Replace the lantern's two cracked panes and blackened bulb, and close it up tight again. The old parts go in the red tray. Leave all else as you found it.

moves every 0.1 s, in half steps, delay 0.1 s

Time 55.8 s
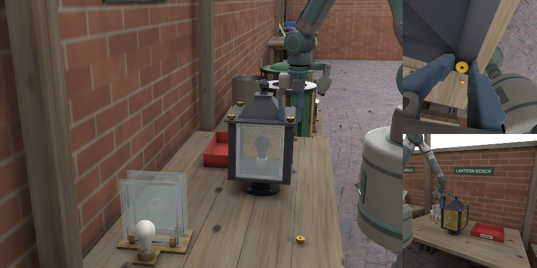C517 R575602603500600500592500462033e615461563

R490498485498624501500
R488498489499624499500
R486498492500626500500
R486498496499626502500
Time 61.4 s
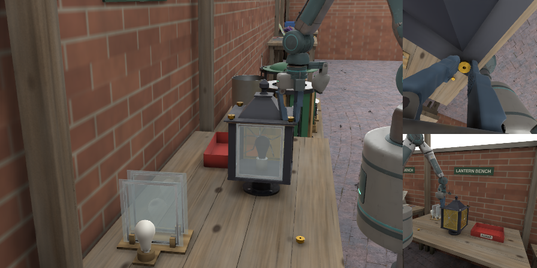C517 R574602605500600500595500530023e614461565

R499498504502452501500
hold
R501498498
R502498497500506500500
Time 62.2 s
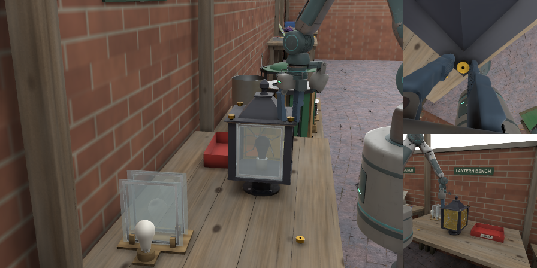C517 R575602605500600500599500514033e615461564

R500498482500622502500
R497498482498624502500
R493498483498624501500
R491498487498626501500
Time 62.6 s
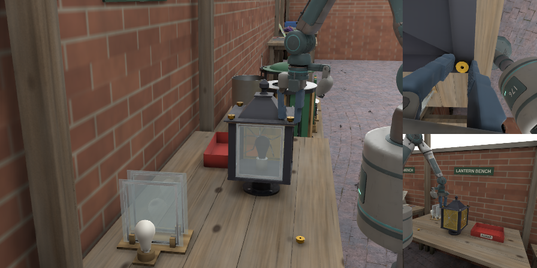C517 R574602602500600500575500434033e615460563

R488498489500626500500
R486498492500624500500
R485498496497624501500
R486498499498624502500
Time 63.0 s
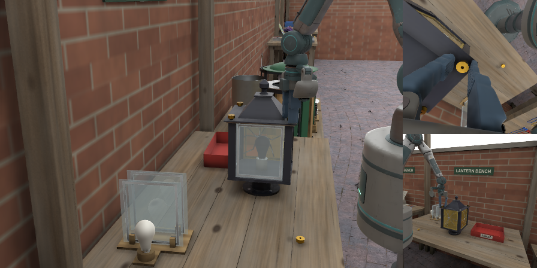C517 R571602600500600500498500400033e613461563

R486498502500624502500
R487498505500624500500
R490496507498626501500
R493496511498626501500
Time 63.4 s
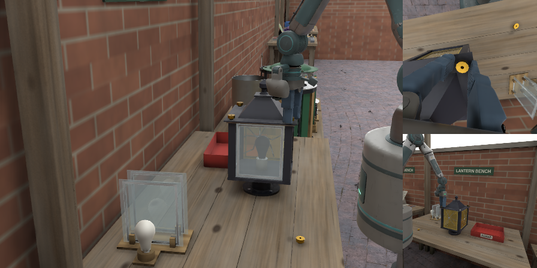C517 R568602602500600500422500437033e612462564

R497498513500624500500
R498498514500624500500
R501498513500624500500
R506498512500624502500
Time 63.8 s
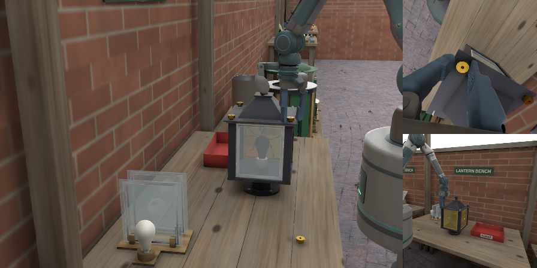C517 R568602605500600499402501520033e611463565

R511498512500624502500
R511496510500624500500
R513496508500624500500
R515498505500624500500
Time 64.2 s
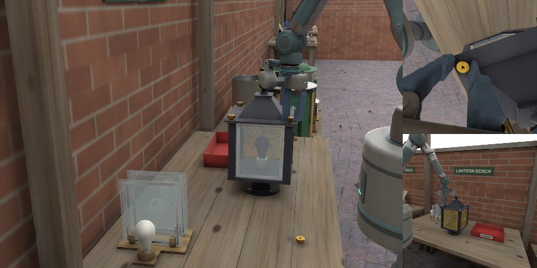C517 R569602607500600499442500582033e612463566

R518498501500624500500
R518498497500622500500
R514498493500606500500
R509498491500582500487
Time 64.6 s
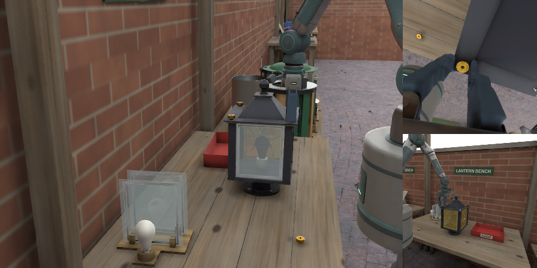C517 R573602607500600500532500595033e614462566

R504498492500548500500
R501498493
hold
hold
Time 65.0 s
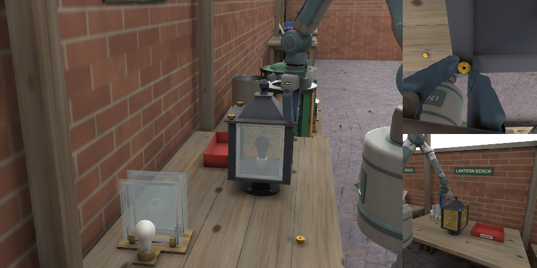C517 R573602607500600500551500586024e614462566

R501498497500500500495
hold
hold
R497498499500470500500
R495498499500438500500
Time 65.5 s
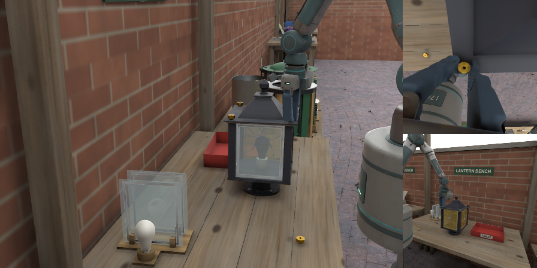C517 R573602607500600500550500586024e614462566

R491498500500406500500
R489498498500388500500
R489498496500378500500
R488498492502376502500
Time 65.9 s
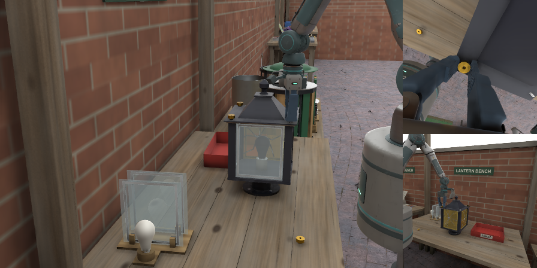C517 R571602607501600500495500600024e613462566

R490498489502376501500
R493498487500376500500
R495498488498376499500
R496498485500376500500
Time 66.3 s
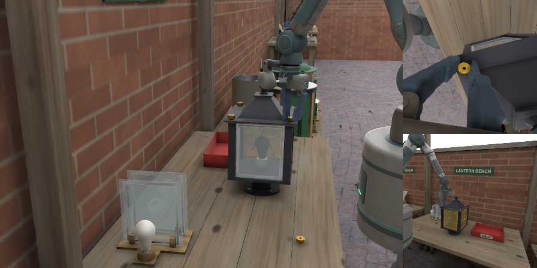C517 R569602606500600500415500552023e612462565

R499498485500376500500
R501498485500376500500
R504498486500376500500
R507498487500374498500
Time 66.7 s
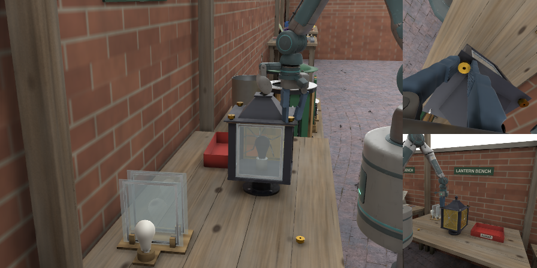C517 R569602603500600500405500468023e612462564

R508498488501374498500
R510498490501376498500
R512498492502376499500
R512498493502376499500
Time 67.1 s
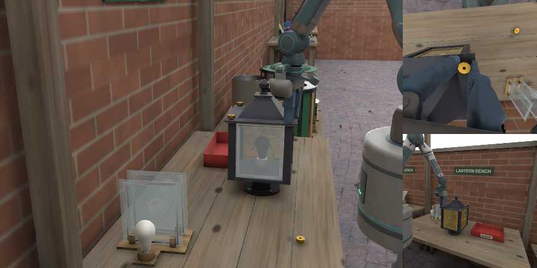C517 R570602602500600500454500411023e613461563

R513498496502374499500
R512498499502374498500
R512498502502376498500
R511498505503376499500
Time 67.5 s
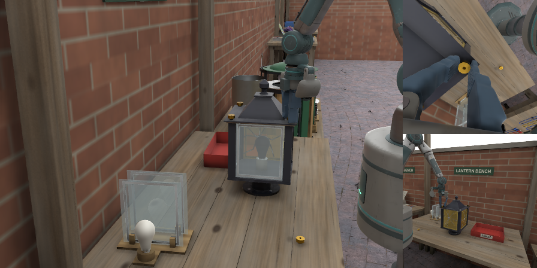C517 R573602602500600499548500412023e614461563

R508498506503374499500
R507498507503374500500
R505498509502376499500
R503498510502378499500
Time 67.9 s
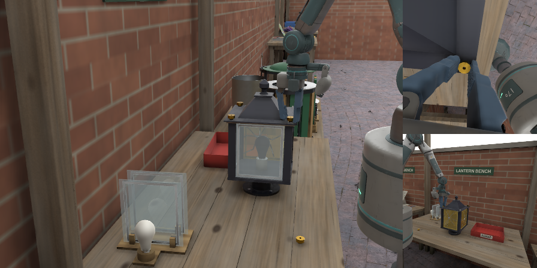C517 R574602604500600499598500480023e615461564

R501498508502394500500
R499498506502418500510
R499498502502452501500
hold
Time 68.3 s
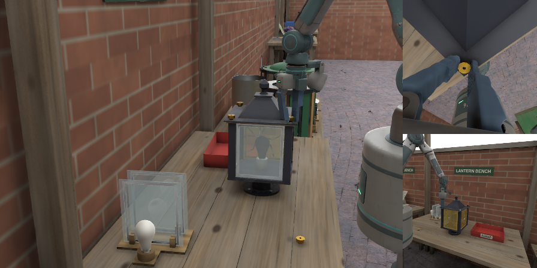C517 R574602605500600499589500546023e614461565

hold
R502498497502506501500
R505498496502530501500
R508498493500558500500
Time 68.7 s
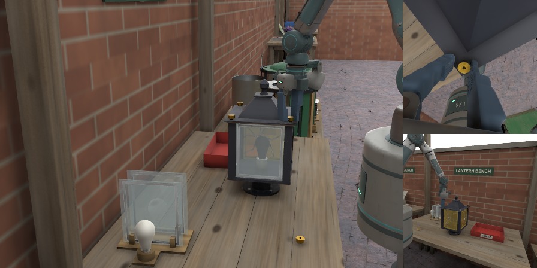C517 R574602605500600500588500547033e614461565

R508496488500590500500
R506496483500612500500
R501498482500622500500
R497498482498626500500
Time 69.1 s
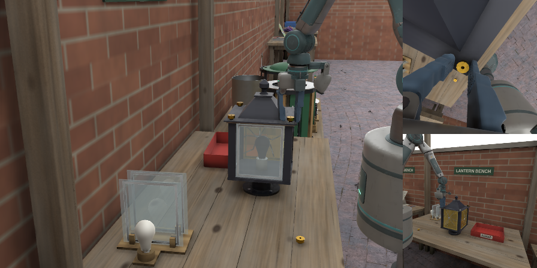C517 R575602603500600500599500483033e615461563

R492498486498626501500
R490498485498624501500
R488498489500624500500
R486498492500624500500
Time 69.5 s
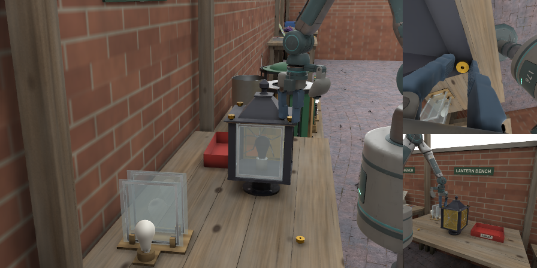C517 R573602601500600500550500414033e614461563

R486498496499626502500
R486498497500626502500
R486498502500624502500
R487496505500624500500
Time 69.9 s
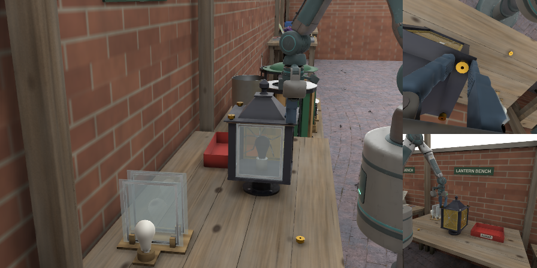C517 R570602600500600500466500406033e612461563

R489496510498624501500
R493498511498624501500
R497500513499624502500
R498498513500624500500
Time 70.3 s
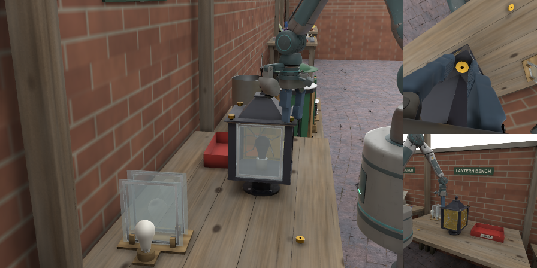C517 R568602602500600500410500456033e611462564

R501496513500624500500
R506496512500624500500
R511498512500626502500
R511498510501626502500
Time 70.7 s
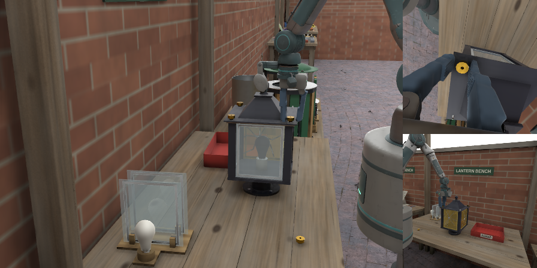C517 R568602606500600499413501550033e612463566

R513498508500624500500
R515496505500624500500
R518498501500624500500
R518498497500620500500
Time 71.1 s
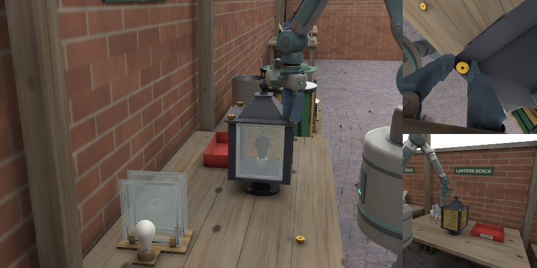C517 R571602608500600500483500599033e613462566

R514498493500604500500
R507496493500582500487
R504498492500548500500
R501498493
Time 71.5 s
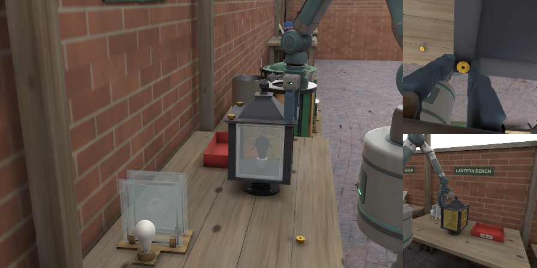C517 R573602607500600500544500590033e614462566

hold
R502498496499500498500
R502498496500500500495
R502498496500500500500
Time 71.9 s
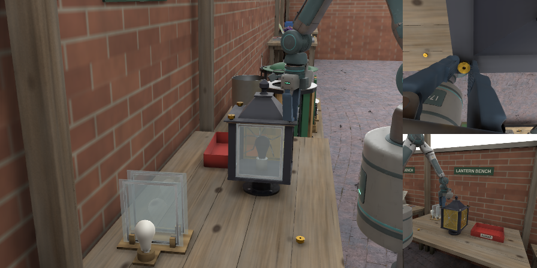C517 R573602607500600500551500586024e614462565

hold
hold
hold
R498498497500470500500
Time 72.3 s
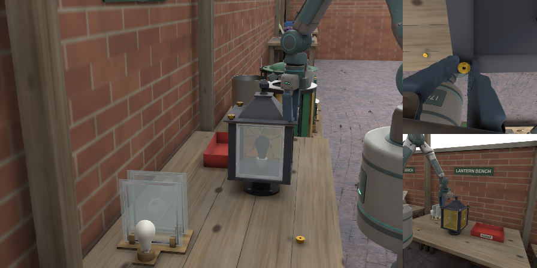C517 R573602607500600500551500586024e614462565

R496500498500438500500
R490500498500406500500
R489500498500388500500
R487498496500378500500
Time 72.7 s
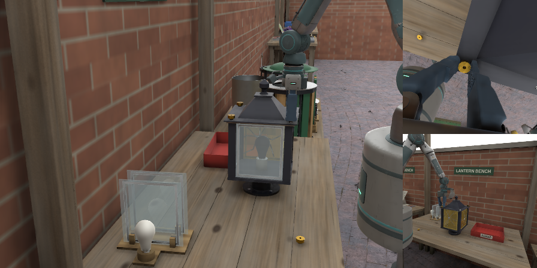C517 R572602607501600500496500600023e613462566

R486498494500376500500
R488498491500374500500
R490498488500374500500
R491498485500374500500
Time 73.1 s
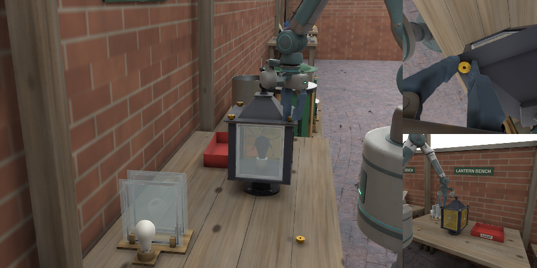C517 R569602606501600500421500561023e612462565

R495498484500374500500
R498498481500374500500
R500498482500376500500
R504498482498376500500
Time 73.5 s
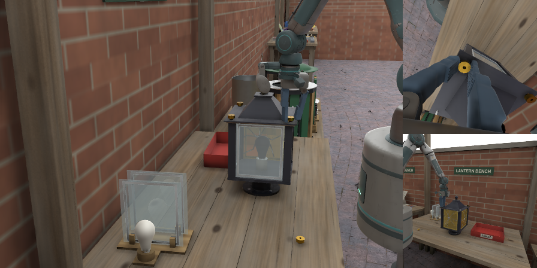C517 R569602604500600501402500479023e612462564

R508498483498374500500
R509498484500374500500
R512498487501374498500
R514498488502374499500
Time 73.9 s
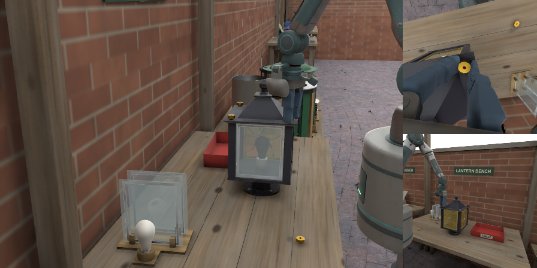C517 R570602602499600500444500417023e613461563

R514498492501374497500
R515498496501376498500
R516498499502376498500
R514498502502374498500
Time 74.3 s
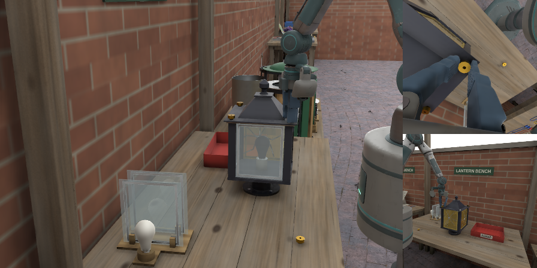C517 R572602601499600500537500407023e614461563

R513498505501374498500
R510498507501374498500
R508498509503376500500
R506498510504376500500
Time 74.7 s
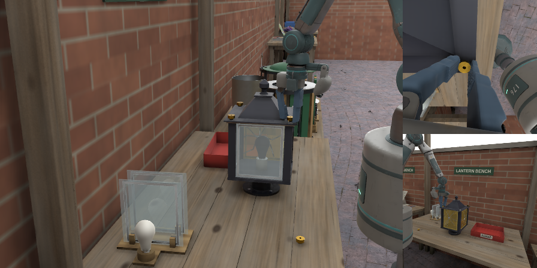C517 R574602603500600499592500460023e615461564

R503498510504378499500
R501498508502394500500
R499498506502418500510
R499498502502454501500
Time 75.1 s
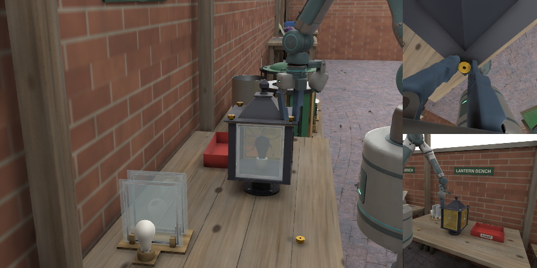C517 R574602605500600499591500542023e615461565

R500498500502482501500
hold
R501498498500504500500
R505498496500530500500
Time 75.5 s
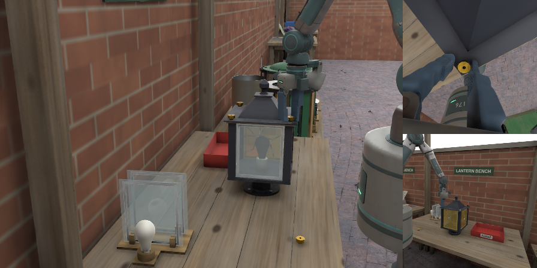C517 R574602605500600500587500549033e614461565

R508498493500560500500
R508496488500592500500
R505496483500612500500
R498498482500622500500
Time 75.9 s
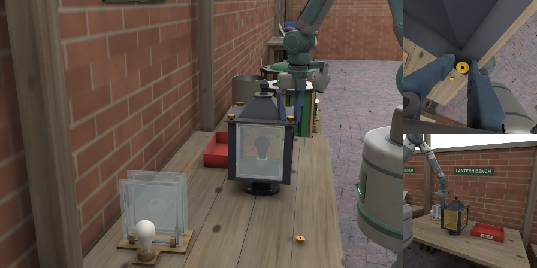C517 R575602604500600500600500493033e615461564

R497498482500624500500
R494498485498624501500
R490498487498624501500
R488498489498624501500
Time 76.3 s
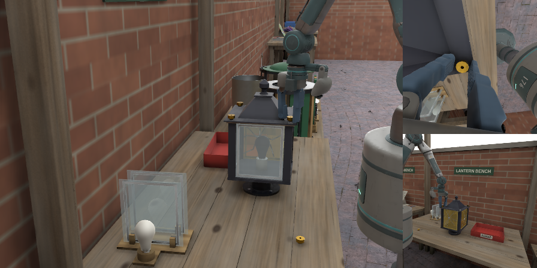C517 R574602601500600500568500427033e615460563

R486498492500626500500
R485498495499626502500
R486498497500624502500
R488498502500624502500
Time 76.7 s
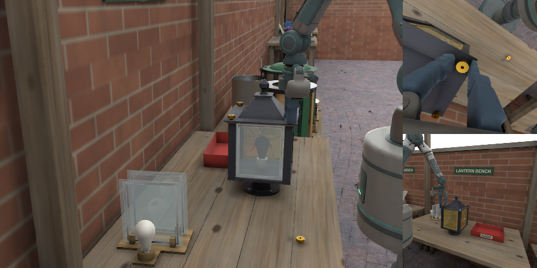C517 R570602600500600500476500403033e613461563

R489498505500624500500
R488498508498624501500
R490496510498624501500
R497498513499626502500
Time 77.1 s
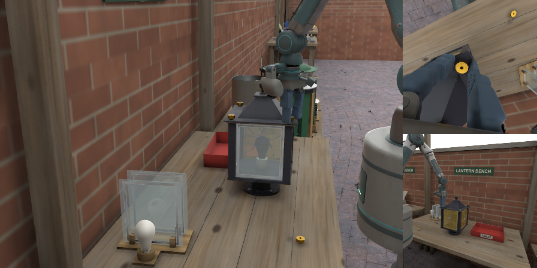C517 R568602602500600500411500455033e612462564

R500498513500626500500
R503498513500624500500
R504496514500624500500
R509498513500624502500
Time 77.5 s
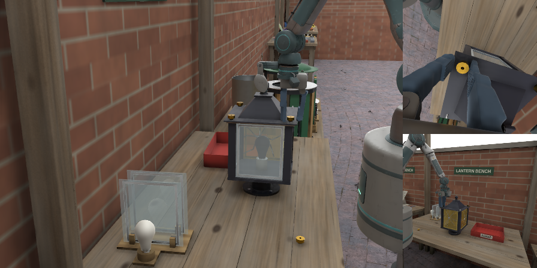C517 R568602605500600499408500540033e611463565

R511498510500624500500
R515498506500624500500
R515496505500624500500
R516496500500624500500
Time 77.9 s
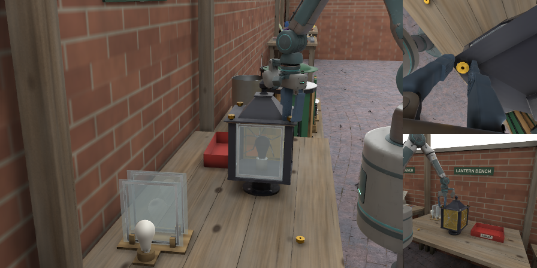C517 R570602608500600500472500596033e612462566

R518498497500622500500
R514498493500606500500
R509498491500582500487
R504498492500546500500
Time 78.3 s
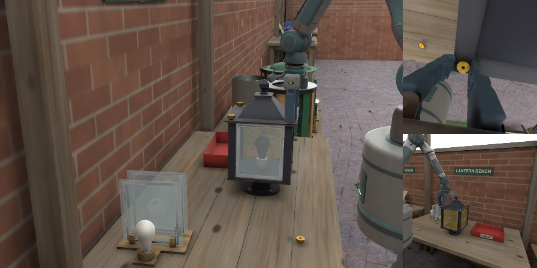C517 R573602607500600500544500590033e614462566

R501498493500518500500
hold
hold
hold
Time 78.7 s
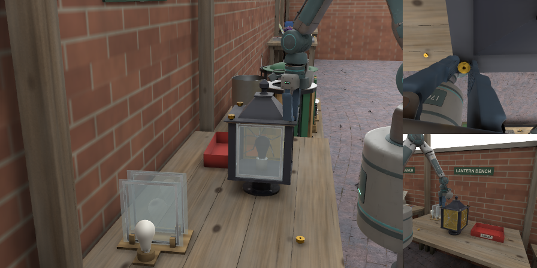C517 R573602607500600500551500586024e614462565

R501498497500500500495
hold
hold
R498498497500470500500
R495498499500440500500
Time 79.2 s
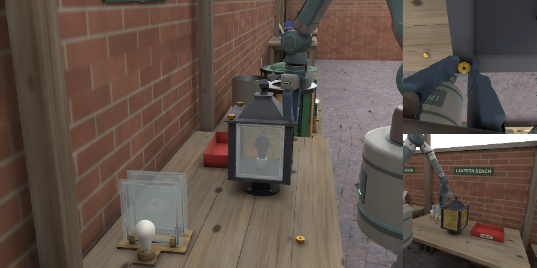C517 R573602607500600500551500586023e614462565

R490498498500408500500
R489498498500392500500
R487498494500382500500
R488498492500378500500
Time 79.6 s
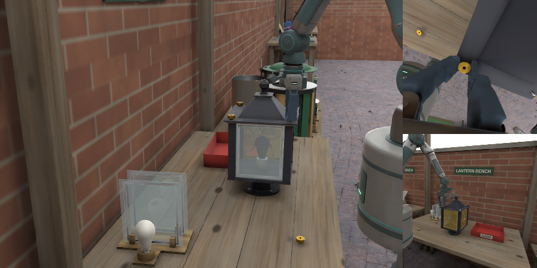C517 R571602607500600500498500600023e613462566

R488498489500378500500
R490498489500378500500
R491498486500378500500
R494498484500378503500
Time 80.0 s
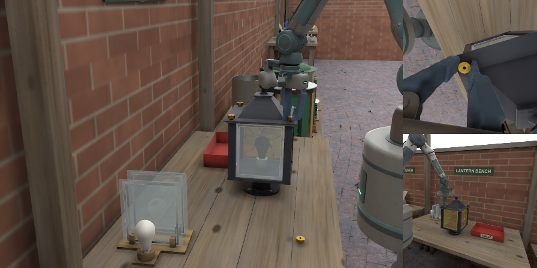C517 R569602606501600500417501556023e612462565

R498498483499378503500
R499498484500380500500
R503498482500380500500
R505498482500378500500
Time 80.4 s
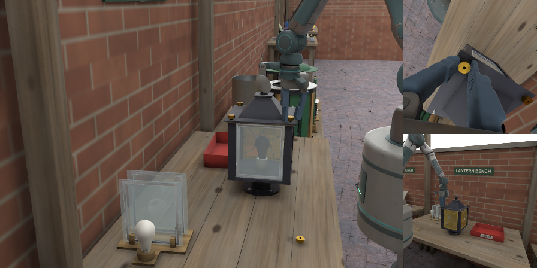C517 R569602604500600500403500475023e612462564

R508498484500378500500
R509498486501378498500
R511498489501378499500
R513498491501378497500
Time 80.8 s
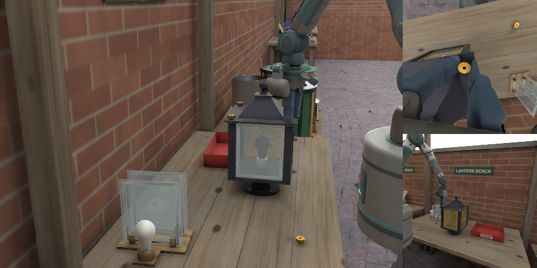C517 R570602602500600500455500411023e613461563

R513496495499378498500
R514496496500382500500
R512498499500398500500
R509498498500420500500
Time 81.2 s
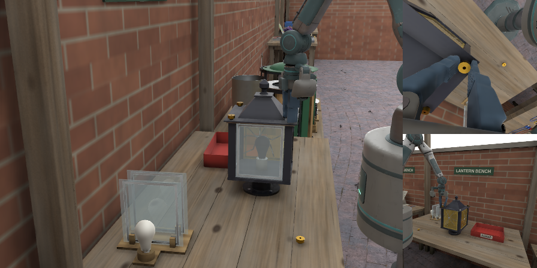C517 R572602601500600500526500404023e614461563

R505498498501452498500
hold
hold
hold
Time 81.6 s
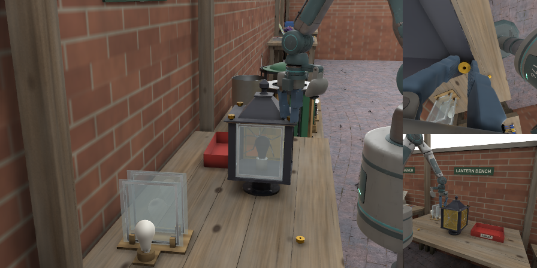C517 R573602602500600500560500420022e614461563

R502482497
R501466496
R497454490
R492458484500504500500
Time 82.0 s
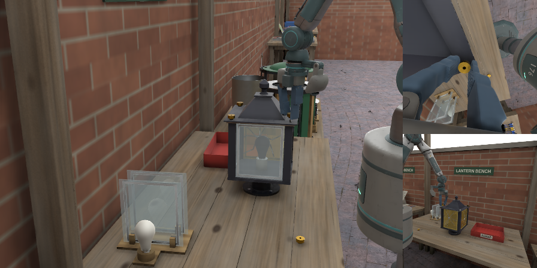C517 R573597601500600500560500420022e617459560

R480482470500508500500
R467514454500514500500
R453548438499526502500
R443568431499536502500
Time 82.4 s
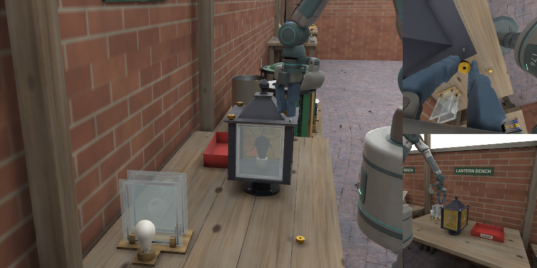C517 R567599593501600500552500414022e614459557

R438580428499542502500
R434586431499544502500
R433592438499546502500
R433596447499546504500
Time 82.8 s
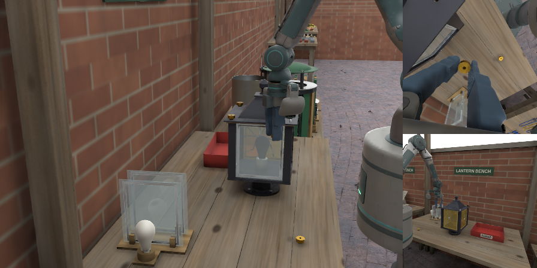C517 R554616580501600500524500403022e595468559

R434602458499546504500
R438608470500546502500
R445614482500546502500
R452618494500546502500
